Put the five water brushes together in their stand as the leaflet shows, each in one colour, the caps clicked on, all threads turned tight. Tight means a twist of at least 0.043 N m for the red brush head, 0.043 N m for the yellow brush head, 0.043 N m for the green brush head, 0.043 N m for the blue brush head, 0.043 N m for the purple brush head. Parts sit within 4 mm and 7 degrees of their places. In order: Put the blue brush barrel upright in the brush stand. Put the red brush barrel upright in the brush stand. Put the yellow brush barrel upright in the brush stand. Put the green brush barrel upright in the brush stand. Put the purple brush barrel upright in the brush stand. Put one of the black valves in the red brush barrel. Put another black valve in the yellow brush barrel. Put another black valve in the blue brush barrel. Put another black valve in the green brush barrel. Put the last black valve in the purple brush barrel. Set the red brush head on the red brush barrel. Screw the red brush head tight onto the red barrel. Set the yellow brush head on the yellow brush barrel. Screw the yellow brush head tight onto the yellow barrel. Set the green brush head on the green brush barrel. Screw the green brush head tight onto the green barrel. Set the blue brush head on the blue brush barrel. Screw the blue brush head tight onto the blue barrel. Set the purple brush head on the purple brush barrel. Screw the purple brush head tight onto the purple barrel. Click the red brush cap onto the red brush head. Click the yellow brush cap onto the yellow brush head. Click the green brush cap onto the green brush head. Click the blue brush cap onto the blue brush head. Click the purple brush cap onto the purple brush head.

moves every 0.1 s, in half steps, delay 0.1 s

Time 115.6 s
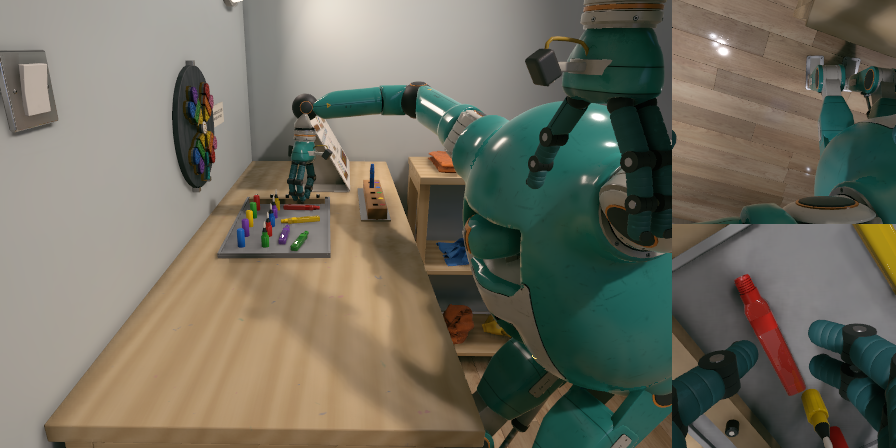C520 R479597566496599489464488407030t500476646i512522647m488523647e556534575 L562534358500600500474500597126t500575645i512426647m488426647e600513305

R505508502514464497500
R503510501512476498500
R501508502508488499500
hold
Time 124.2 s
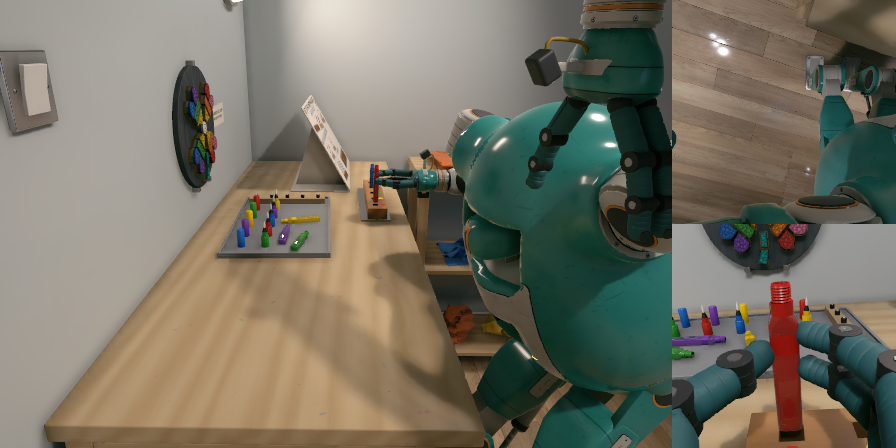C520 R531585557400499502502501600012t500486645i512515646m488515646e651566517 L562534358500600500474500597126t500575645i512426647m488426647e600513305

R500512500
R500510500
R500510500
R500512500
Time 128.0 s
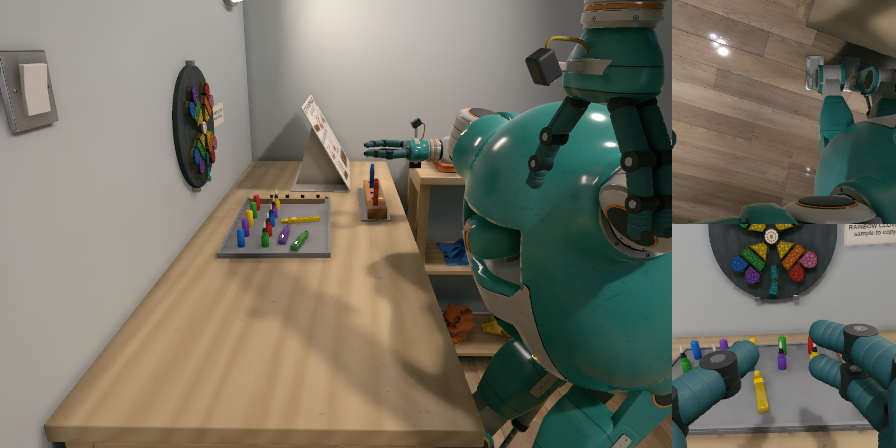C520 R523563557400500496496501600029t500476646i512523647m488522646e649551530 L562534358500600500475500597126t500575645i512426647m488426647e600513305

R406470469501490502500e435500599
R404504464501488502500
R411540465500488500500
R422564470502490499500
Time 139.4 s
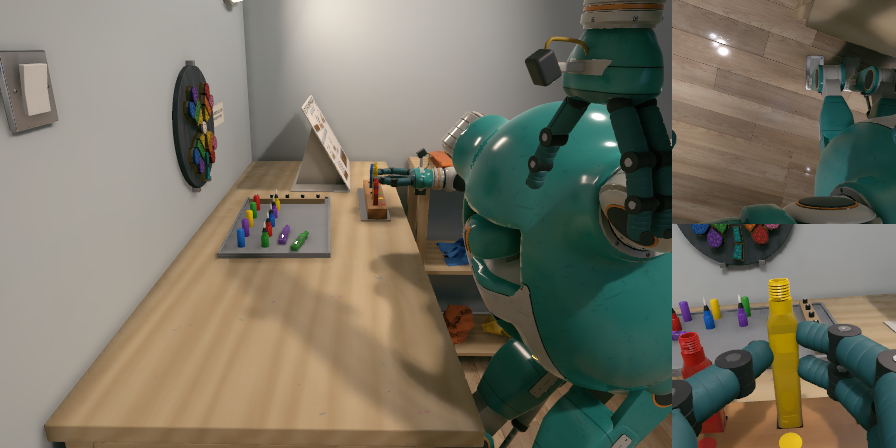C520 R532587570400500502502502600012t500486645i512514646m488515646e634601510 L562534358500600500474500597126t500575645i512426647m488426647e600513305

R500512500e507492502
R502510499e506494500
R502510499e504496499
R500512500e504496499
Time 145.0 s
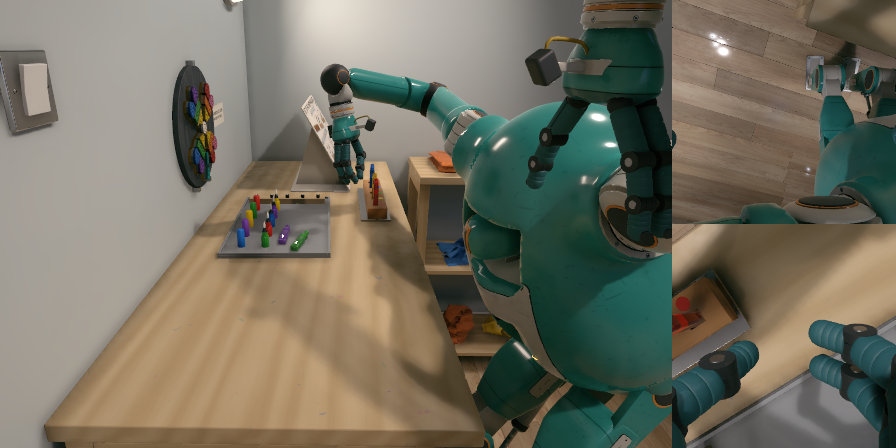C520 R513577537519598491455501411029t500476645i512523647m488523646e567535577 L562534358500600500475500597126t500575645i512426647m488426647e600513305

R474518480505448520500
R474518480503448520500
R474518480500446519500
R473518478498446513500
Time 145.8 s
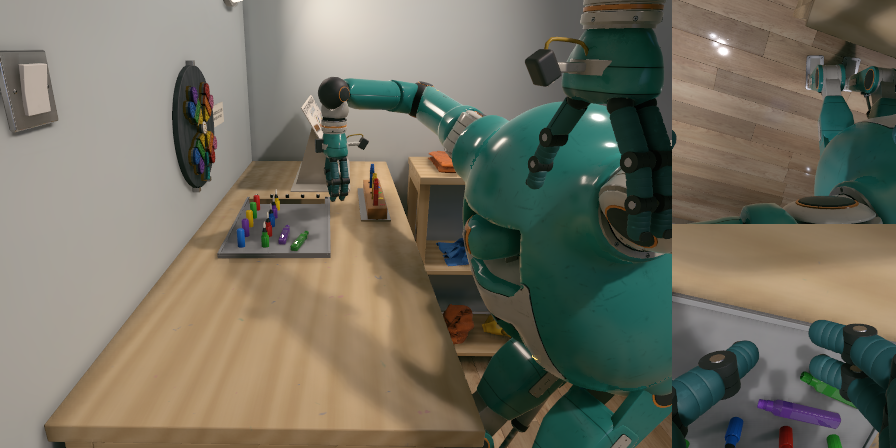C520 R501585528500600500535500406029t500476645i512523647m488523646e559535575 L562534358500600500474500597126t500575645i512426647m488426647e600513305

R466514470498442501500
R465514468500442500500
R466514465500444500500
R464516464498444501500
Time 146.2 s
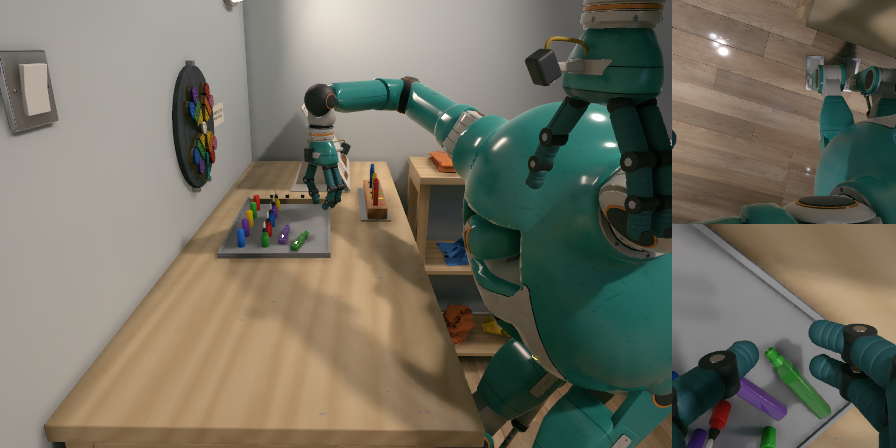C520 R493588521501600500571500429029t500476645i512523647m488523646e549531572 L562534358500600500474500597126t500575645i512426647m488426647e600513305

R464520464498444501500
R466530465498446501500
R475536471498450501500
R486536484501464502500
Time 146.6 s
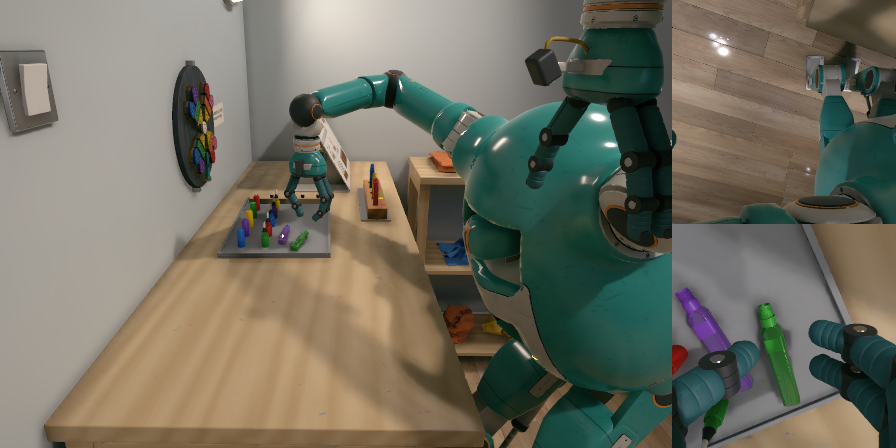C520 R486593514501600500593499463029t500476645i512523647m488523646e539527567 L562534358500600500474500597126t500575645i512426647m488426647e600513305

R495528493501478502500
R499514498
R500504500
hold
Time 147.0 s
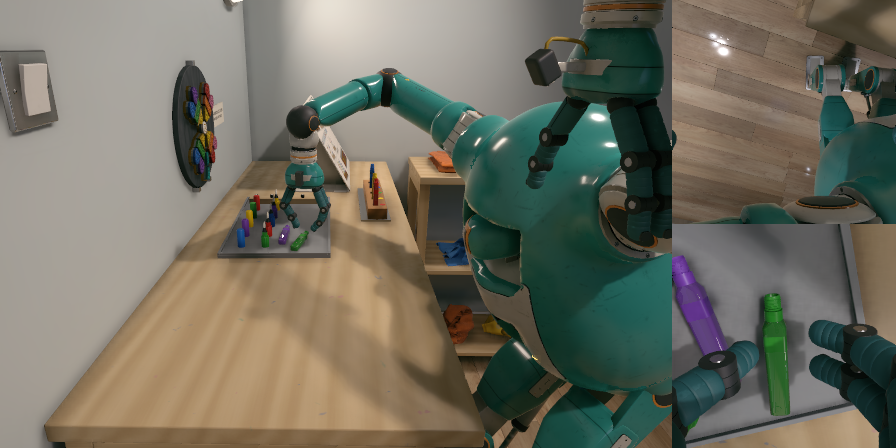C520 R484598512500600500597500477029t500476645i512523647m488523646e535526565 L562534358500600500475500597126t500575645i512426647m488426647e600513305

hold
R500500500
R497504499
R496508499
R496510499
R498510501
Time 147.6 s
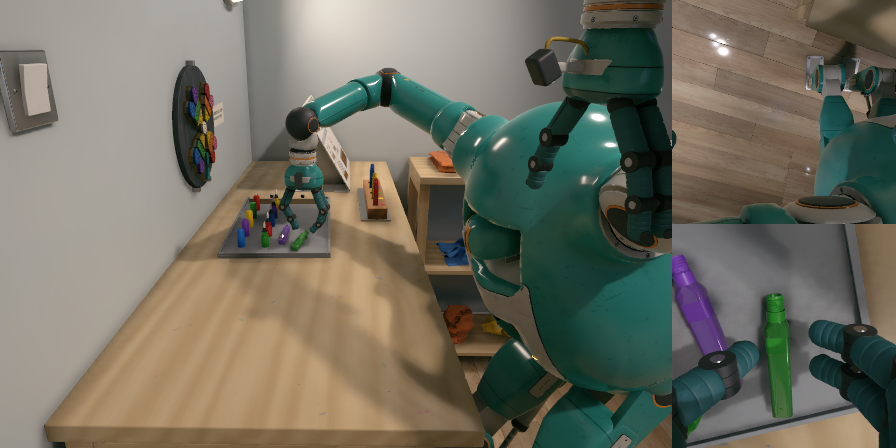C520 R484599512500600500597500477029t500476645i512523647m488523646e535526564 L562534358500600500474500597126t500575645i512426647m488426647e600513305

R500512500
R500512500
R500512500
R500510500500498500500
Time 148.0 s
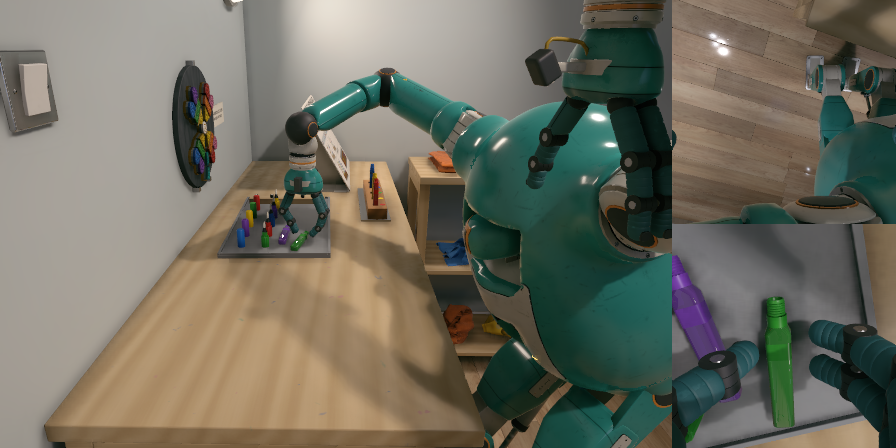C520 R484601512500600500597500477029t500476645i512523647m488523646e534526564 L562534358500600500474500597126t500575645i512426647m488426647e600513305

R500510500
R500512500500500500500
R500512500
hold
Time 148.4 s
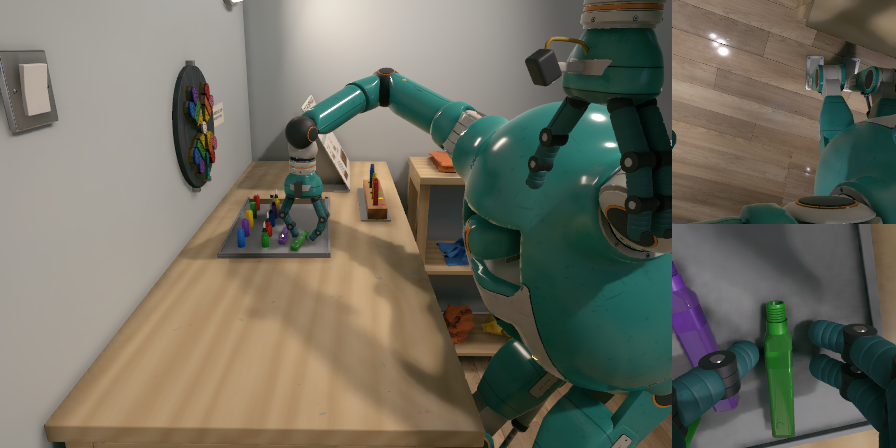C520 R484604512500600500597500477029t500476645i512523647m488523646e534526564 L562534358500600500474500597126t500575645i512426647m488426647e600513305

hold
Rt500502500i500498500m500498500
Rt500504500i500495500m500496500
Rt500504500m500496500
Rt500504500i500495500m500496500
R500502500t500504500i500495500m500496500
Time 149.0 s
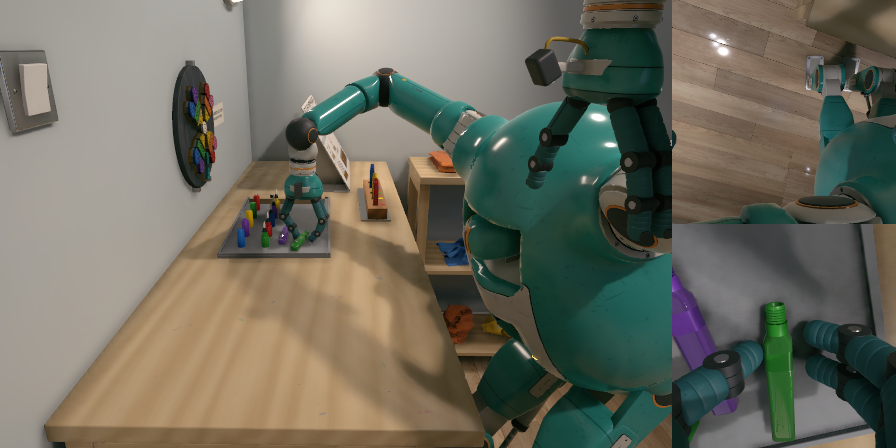C520 R484604512500600500597500477023t500479645i512519647m488520646e534526564 L562534358500600500474500597126t500575645i512426647m488426647e600513305

Rt500504500i500495500m500496500
Rt500504500i500495500m500496500
Rt500505500i500495500m500496500
Rt500499500i500499500m500495500
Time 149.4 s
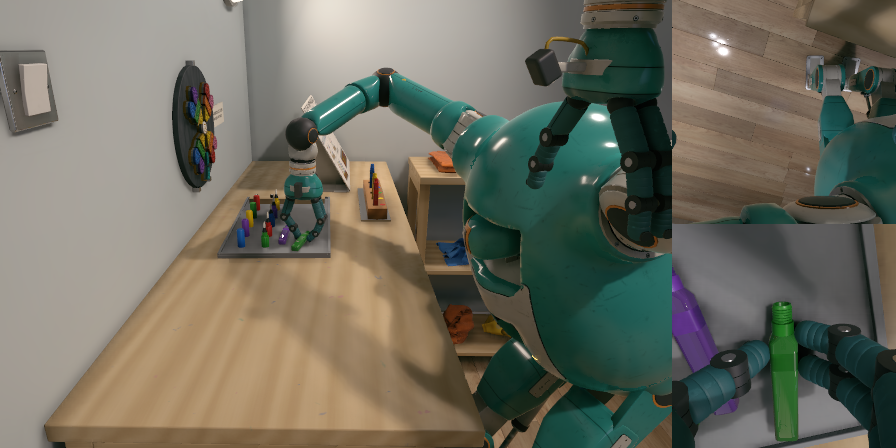C520 R483604512500600500597500477015t500483645i512514647m488516646e534526563 L562534358500600500474500597126t500575645i512426647m488426647e600513305

Rt500503499i500497499m500498499
Rt500509496i500493497m500495497
Rt500515494i500489496m500491496
Rt500517493i500488495m500489496
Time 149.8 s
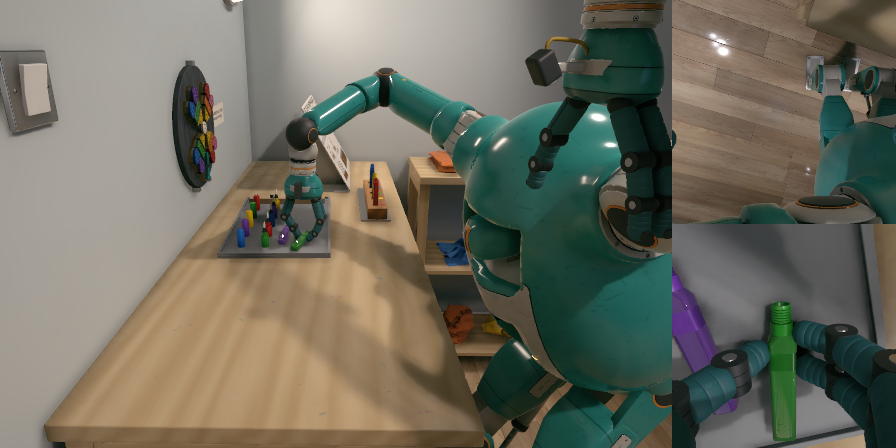C520 R483604512500600500597500477013t500484645i512513647m488514646e534526563 L562534358500600500474500597126t500575645i512426647m488426647e600513305

R500492500i500488495
R500480500500502500500t500515494m500489496
R499470503504520499500
R500468506509542497500
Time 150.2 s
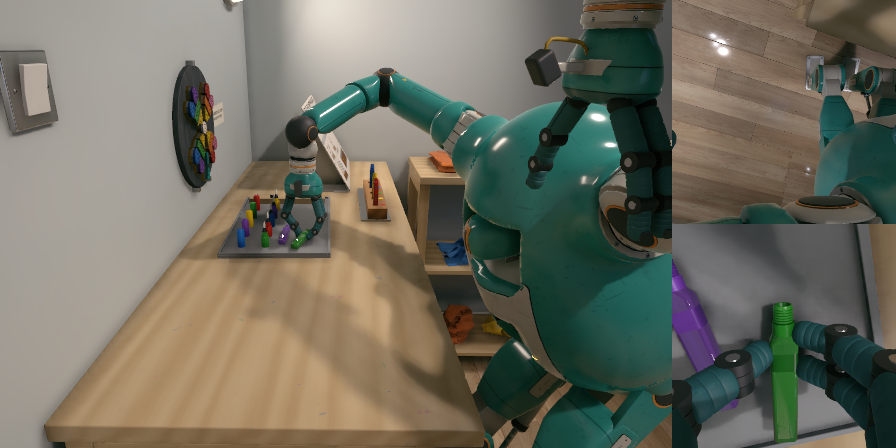C520 R484603512500600500597500477011t500485645i512512647m488514646e534526564 L562534358500600500474500597126t500575645i512426647m488426647e600513305

R499470509511554496500
R498474513511556494500
R500478517510556492500
R498482520510558492500
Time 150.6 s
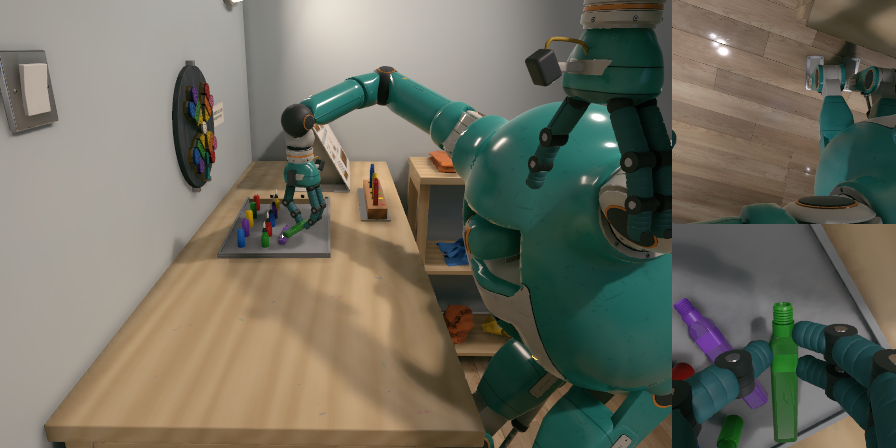C520 R484596514504600506583500444011t500485645i512512647m488514646e533525563 L562534358500600500474500597126t500575645i512426647m488426647e600513305

R498484520508558493500
R498486520507556491500
R500486519507556489500
R498488520507556489500
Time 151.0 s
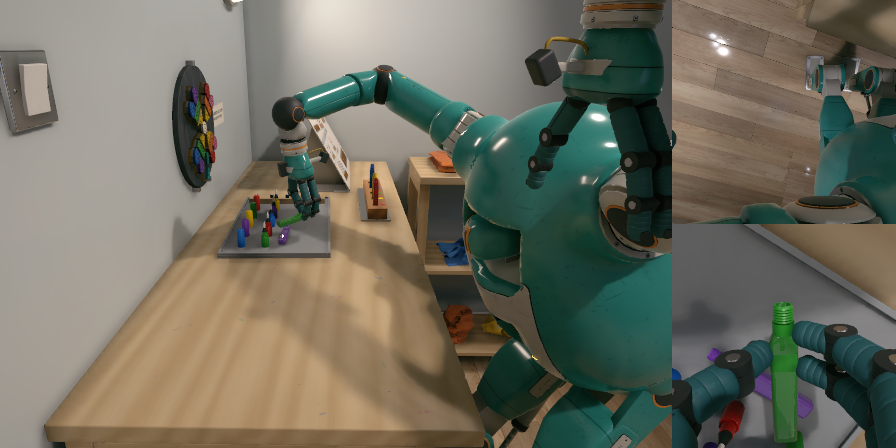C520 R484592519514599508552499415011t500485645i512512647m488514646e532524562 L562534358500600500475500597126t500575645i512426647m488426647e600513305

R499490522505558490500
R499490522503558490500
R499490522500556489500
R501492521500556487500
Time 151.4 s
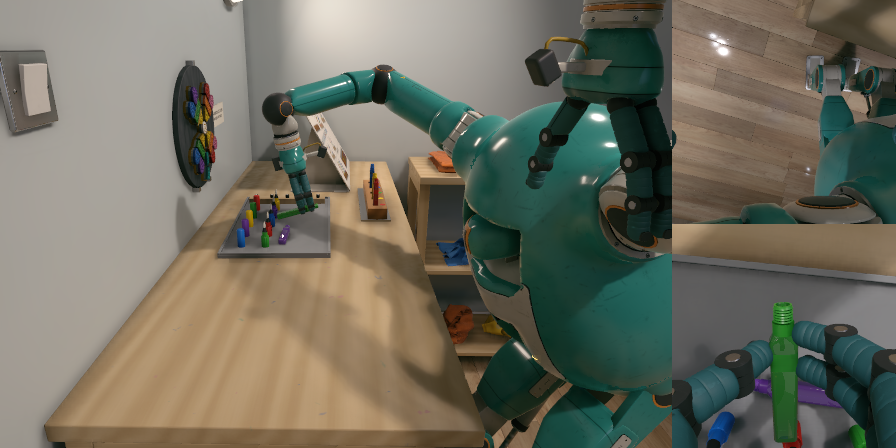C520 R484590523524597503511500401011t500485645i512512647m488514646e532524562 L562534358500600500475500597126t500575645i512426647m488426647e600513305

R501492521500556487500
R501492521499556490500
R502492523497556491500
R502494523497556491500
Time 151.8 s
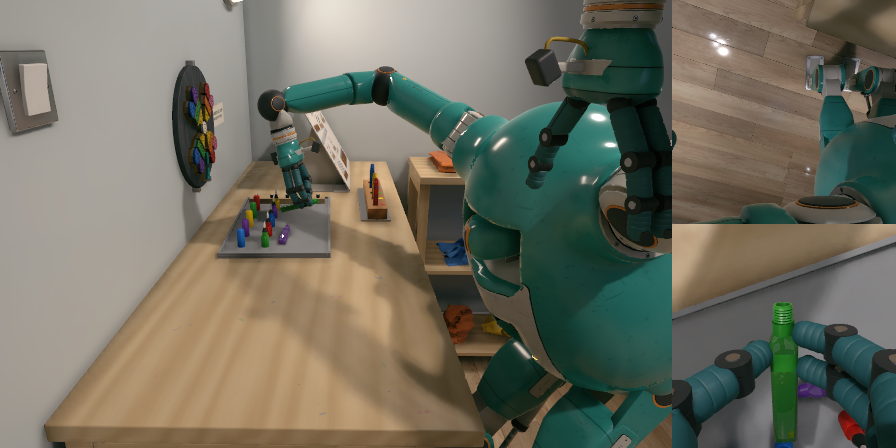C520 R484588527531594490469500405011t500485645i512512647m488514646e534525563 L562534358500600500474500597126t500575645i512426647m488426647e600513305

R502494523494558489500e522508514
R501492521492558490500
R502492523493556492500
R503492520491556493500
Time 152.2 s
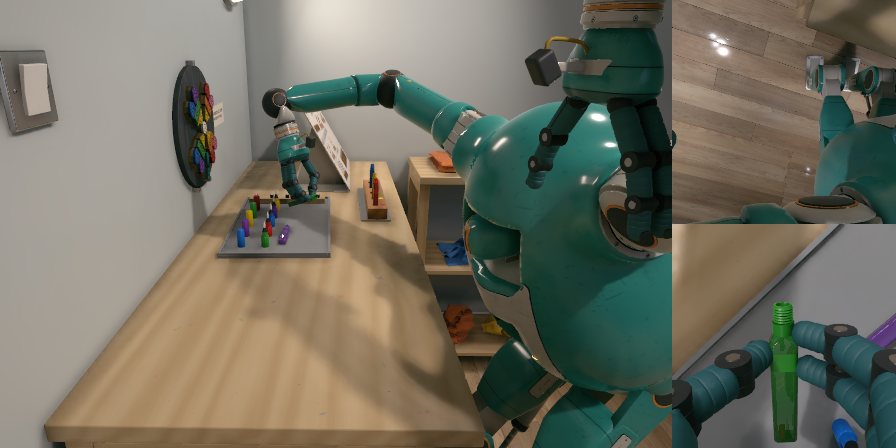C520 R485586532530591472432500426011t500485645i512512647m488514646e539527567 L562534358500600500474500597126t500575645i512426647m488426647e600513305

R504494522491558493500
R504494522490556495500
R505494520488556496500e557512522
R505494521489556498500
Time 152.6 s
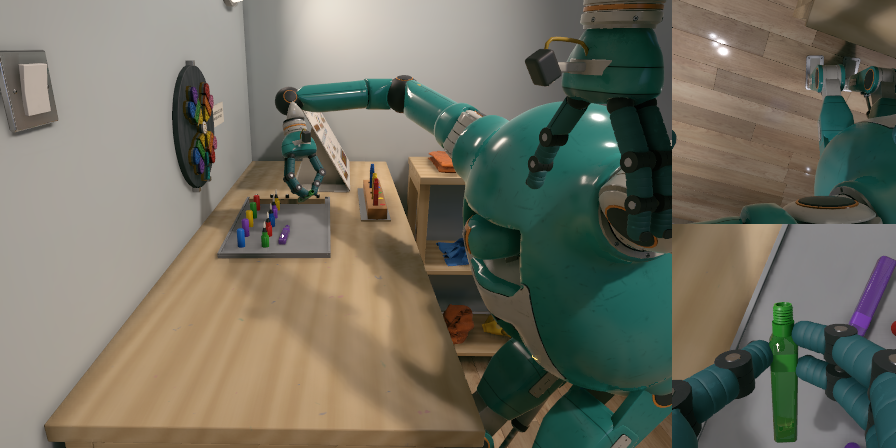C520 R485585536519587455408500461011t500485645i512512647m488514646e548531572 L562534358500600500474500597126t500575645i512426647m488426647e600513305

R505492521489556498500
R505492520487556500500
R505494520487556500500
R507492521486558503500
